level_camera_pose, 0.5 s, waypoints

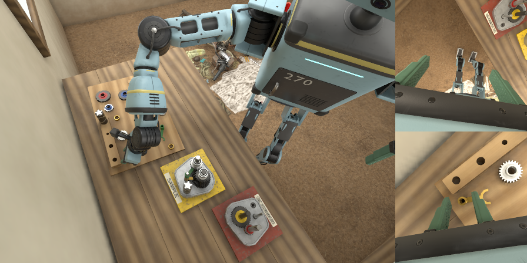R -211 793 306, -50 87 2, 3 0 100, 38. L 517 443 161, 0 100 0, -94 0 34, 110. Base. Camera 1624, 8 88 47, 100 -9 0
R447698326450587502503500600038 L629611290500600500406500534110 B500500500

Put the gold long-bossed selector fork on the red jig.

R447708326
